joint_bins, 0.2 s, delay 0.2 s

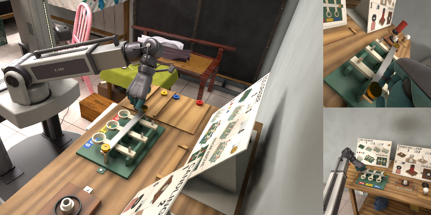R joints -23 110 107 -39 -112 87, 595 112 71, 1 1 -100, 20 -98 0, 0, tips 8 35 103, 18 64 105, 7 33 70, -8 28 65, -17 31 56. Torso joints 414. Base. Camera 1022 -487 658, -39 69 -61, 83 55 9

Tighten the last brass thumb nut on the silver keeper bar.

129 128 128 128 128 127 0 124 122 130 126 136 132 128 128 128 128 128 129 128 128 128 128 128 128 128
